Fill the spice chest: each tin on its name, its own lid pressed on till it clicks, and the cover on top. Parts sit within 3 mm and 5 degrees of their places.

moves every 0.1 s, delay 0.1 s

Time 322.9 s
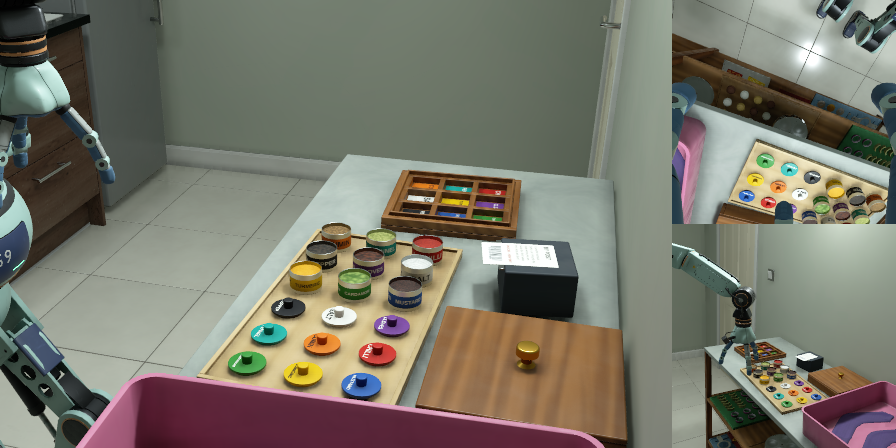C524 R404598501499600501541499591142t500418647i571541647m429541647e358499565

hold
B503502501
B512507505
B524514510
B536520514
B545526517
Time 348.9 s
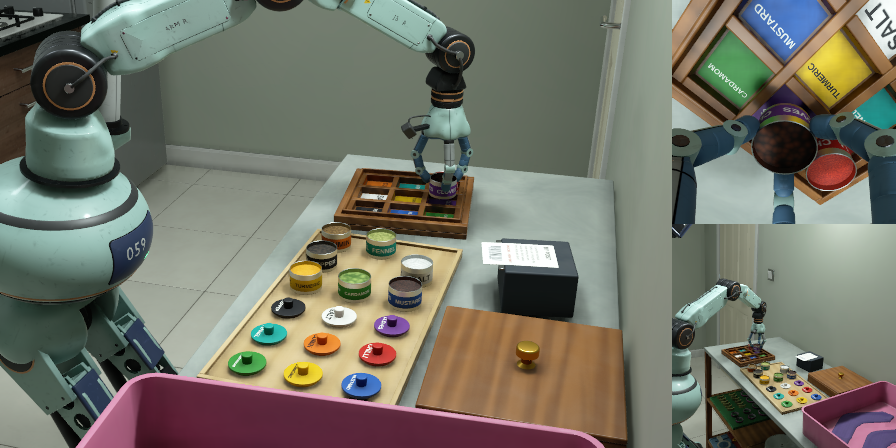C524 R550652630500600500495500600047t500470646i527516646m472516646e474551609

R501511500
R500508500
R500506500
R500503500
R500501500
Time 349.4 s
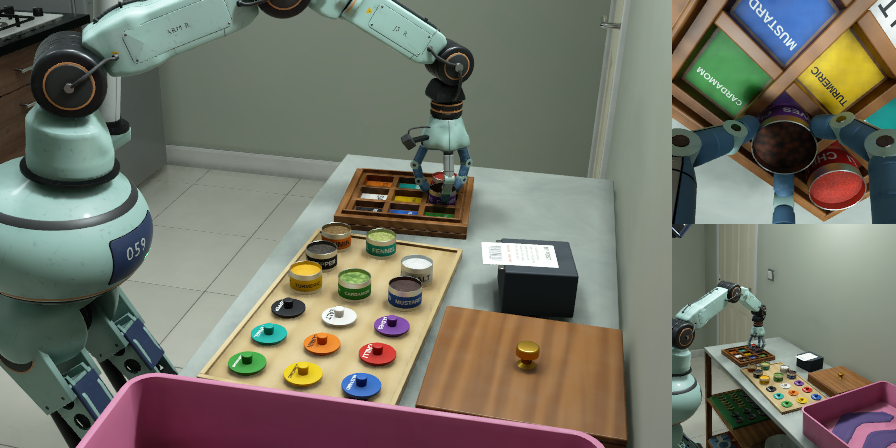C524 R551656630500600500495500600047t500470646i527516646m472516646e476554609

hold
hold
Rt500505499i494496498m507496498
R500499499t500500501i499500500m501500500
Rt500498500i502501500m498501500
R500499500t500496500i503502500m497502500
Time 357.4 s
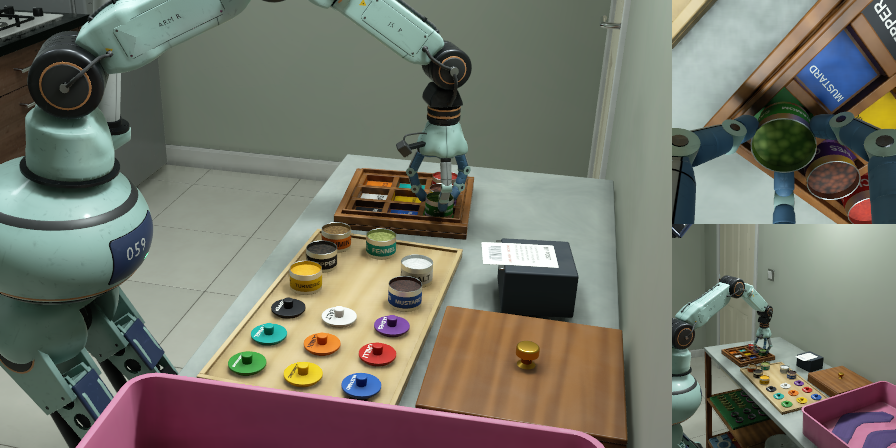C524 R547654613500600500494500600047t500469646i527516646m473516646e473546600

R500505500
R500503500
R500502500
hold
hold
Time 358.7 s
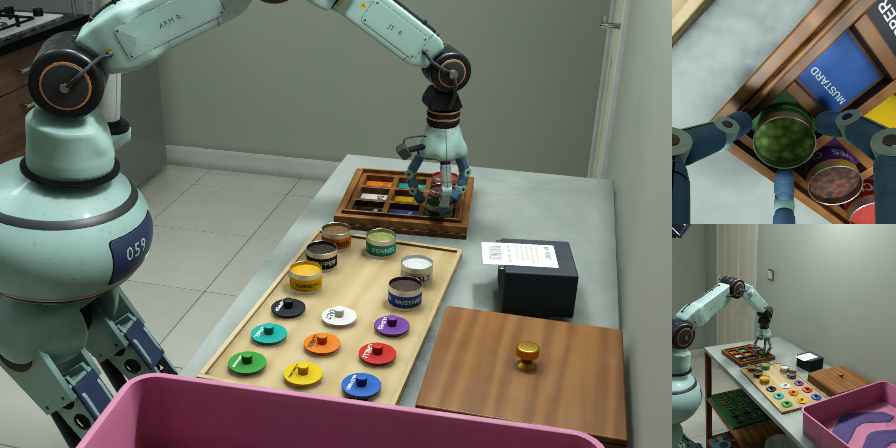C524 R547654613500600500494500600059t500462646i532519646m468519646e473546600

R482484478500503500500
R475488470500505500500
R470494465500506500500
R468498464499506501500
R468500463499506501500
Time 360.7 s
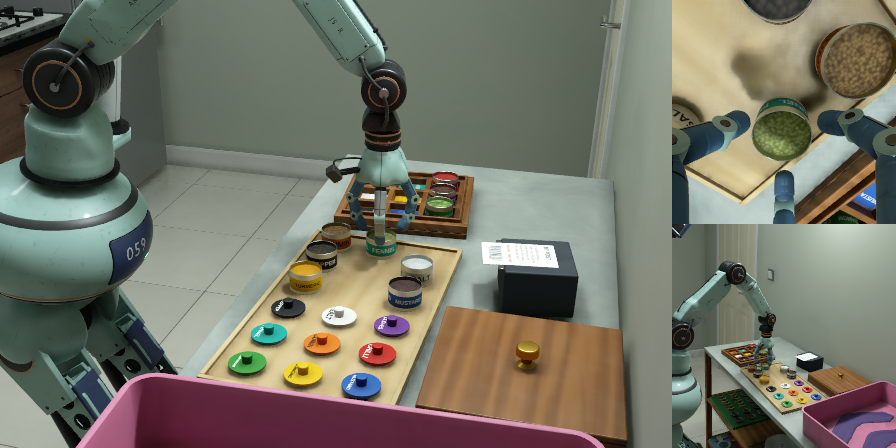C524 R518654580500600500511500599061t500461646i533519646m467520646e460526583

R500505500t500512500i490494500m510494500
R500503501t500512500i490494500m510494500
Rt500501499i497499499m502498499
Rt500504498i493496497m506496497
R500502500t500509496i488493495m512493495
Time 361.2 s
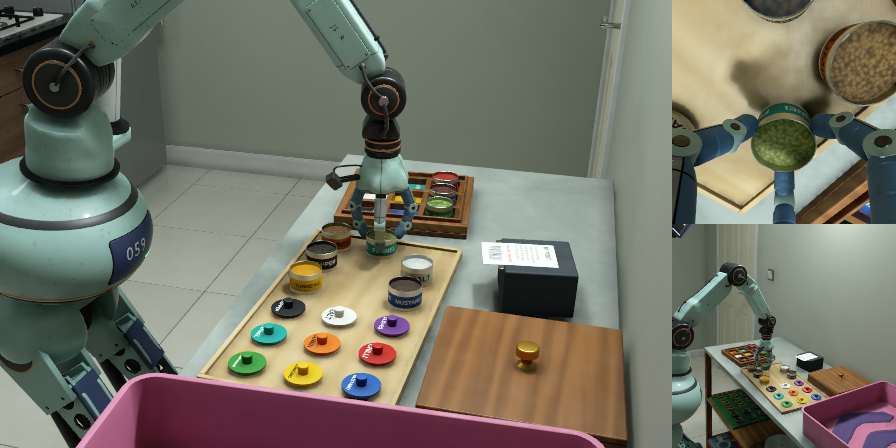C524 R518656579500600500511500599048t500468647i528516647m472516647e461527583

hold
hold
R500496500
R500491501
R501483504
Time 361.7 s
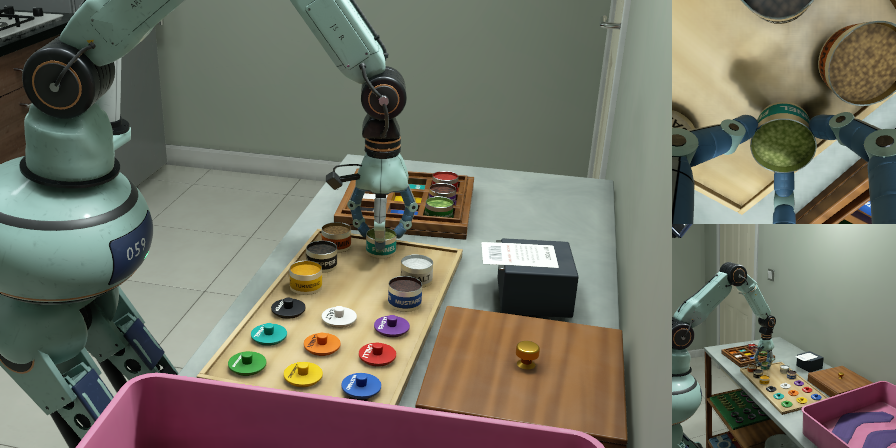C524 R518656579500600500511500599047t500468646i527516646m473516646e461527583

R502477509
R505475520500499500500
R508478532500497500500
R511486542500496500500
R513494546500497500500
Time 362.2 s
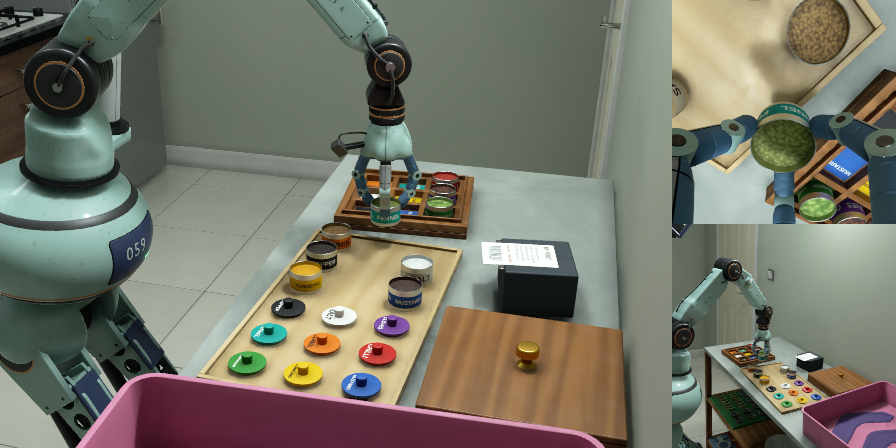C524 R520644590500600499508501600047t500468646i527516646m473516646e457522588

R513499548501497500500
R513499548501496500500
R512500549501496500500
R513500549500496500500
R512500549500496500500
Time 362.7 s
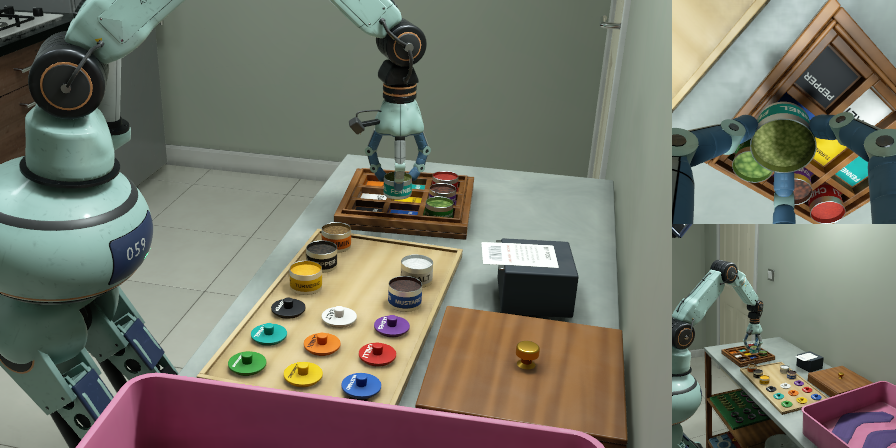C524 R528644616500600500502500600047t500468646i527516646m473516646e460526599

R512500549501496500500
R513500548501496500500
R513500546501497500500
R511501540501498499500i489492496m511493496
R508503533
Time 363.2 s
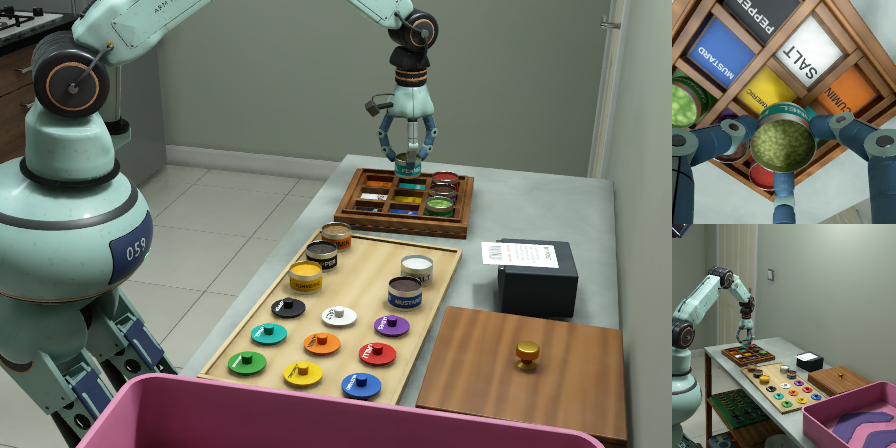C524 R535644642499600500495500600047t500468646i527516646m473516646e465536612

R505505523
R504506514500500500500
R502503506
hold
hold
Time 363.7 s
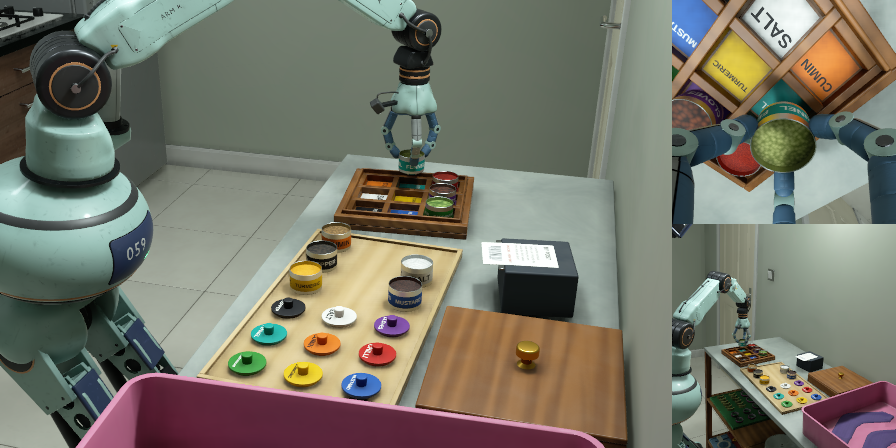C524 R537646651500600500495500600047t500468646i527515646m473516646e467542619

hold
R501505499
R502510498
R501513498
R500513499
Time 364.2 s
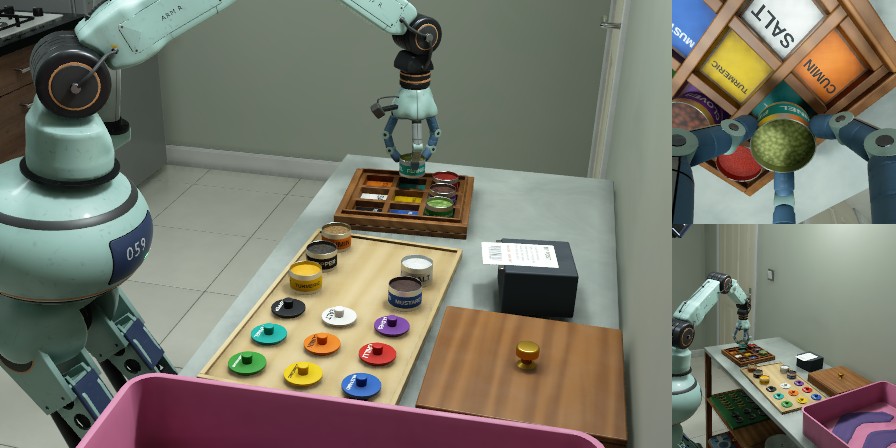C524 R538649650500600500495500600047t500468646i527515646m473516646e468543619

R500513500
R500513501
R500511500
R500509500
R500506500
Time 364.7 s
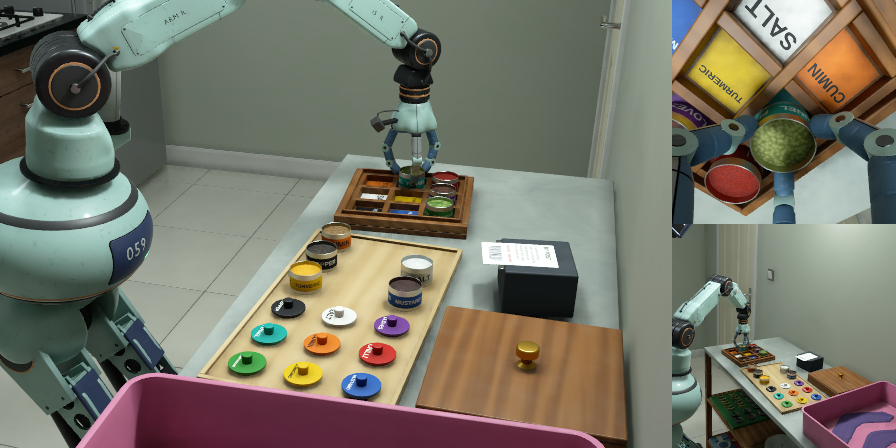C524 R537655650500600500495500600047t500468646i527515646m473516646e470547619

R500503500
R500501500
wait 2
R500500500t500505499i494496498m505496498
Rt500501500i499500500m501500500
R500500500t500498500i502501500m498501500
R500499500t500496500i504502500m497502500
R499494499t500495500i504502500m496502500
R498488497t500497500i504502500
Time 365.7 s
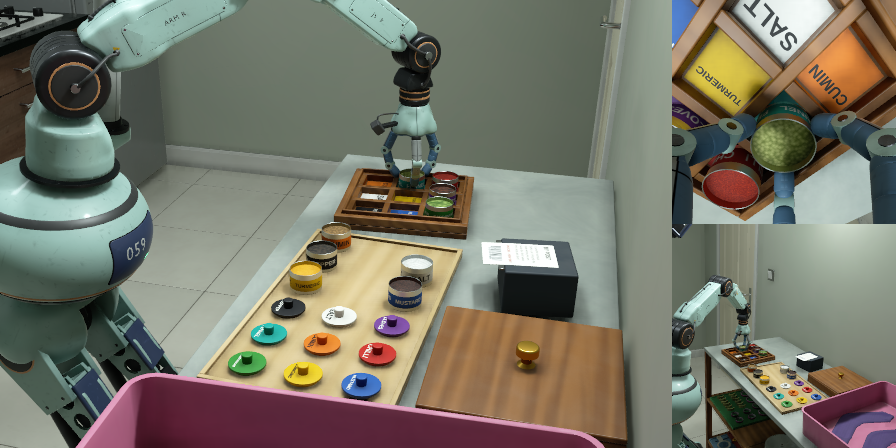C524 R537656650500600500495500600052t500466646i529516646m471517646e470548619

R496483491t500498500i503502500m497501500
R492480482t500499500m498501500
R485483469t500499500
R479490458500501500500
R476496453500502500500t500499500
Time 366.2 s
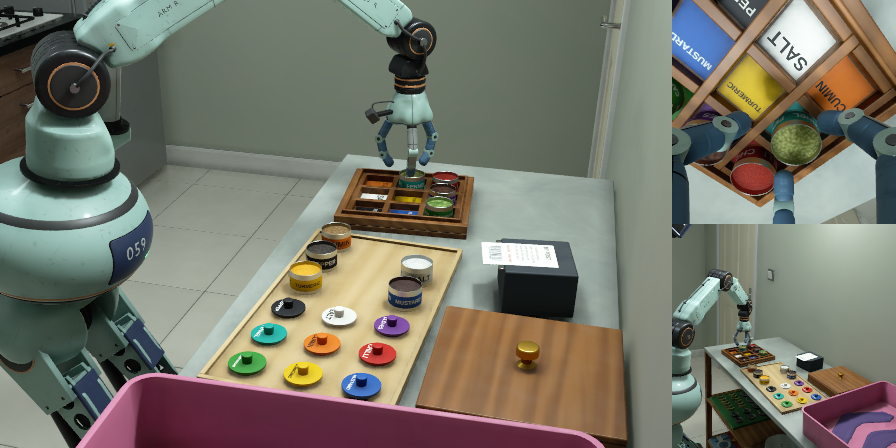C524 R533648642500600500495500600060t500462646i533519646m467519646e466537614

R475499450500502501500
R475500450499502501500
R475500450499502500500
R475500449500502500500
R475500449500502501500
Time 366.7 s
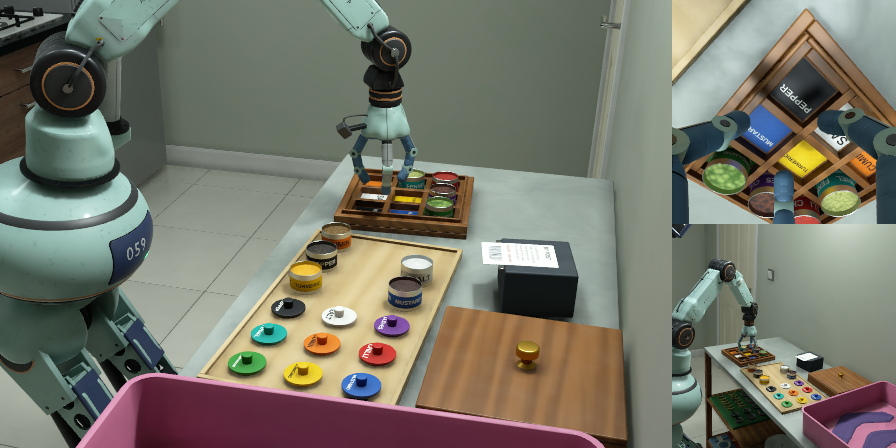C524 R520647616501600500498500600061t500461646i534519646m467519646e458524600

R475500450499502501500
R475500450499502500500
R475500450499502500500
R475500450499502501500
R475500450499502501500
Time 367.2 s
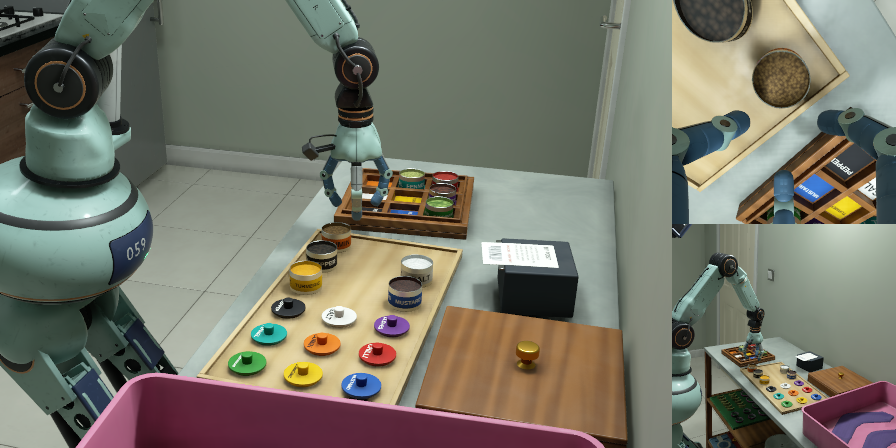C524 R506647589501600501502499600061t500461646i534519646m467519646e450516587

R475500450499502501500
R475500449499502500500
R475500450499502500500
R479501456
R482503465
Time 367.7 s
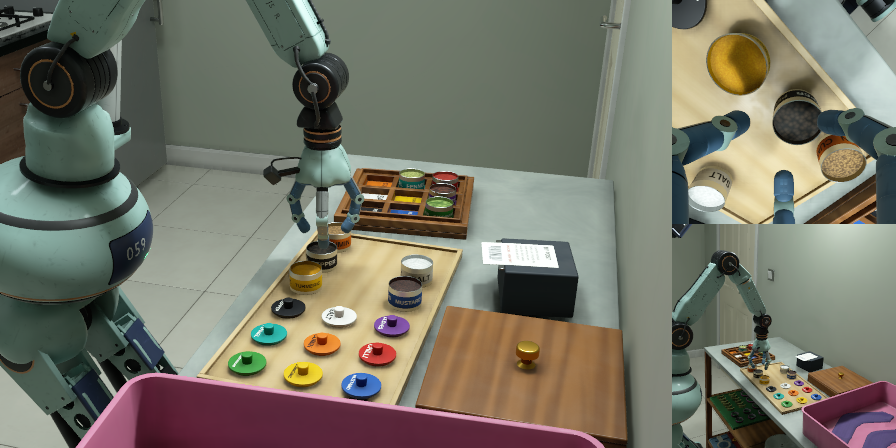C524 R492647562501600500506500600061t500461646i534519646m467519646e443513576

R487505475
R491505483
R496503491
hold
hold
